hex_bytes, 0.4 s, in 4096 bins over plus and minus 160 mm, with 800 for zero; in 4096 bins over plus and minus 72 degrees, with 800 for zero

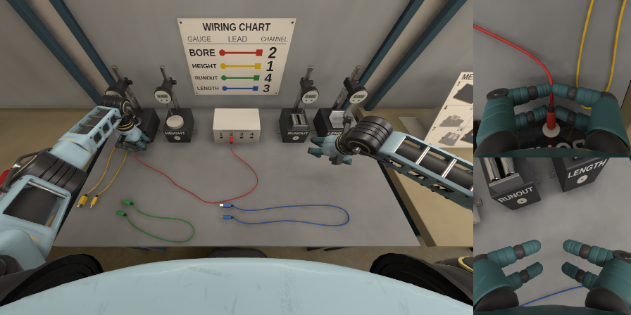R 307 492 333, 8 91 41, 95 6 -30, 26, tips 19 -21 109, 19 21 109, -19 21 109, -19 -21 109. L -433 600 425, -16 98 -9, -99 -16 0, 0, tips 19 5 107, 19 -5 108, -19 -11 108, -19 10 108. Base. Head 0 57. Camera 619, 0 84 54, 100 0 0

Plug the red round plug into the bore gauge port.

7FD7FF7FC800800800C3B80080080080080080080080080080080080079C7FC7F0800800800FFF8008008008008008008008008008008008007FC800802800800
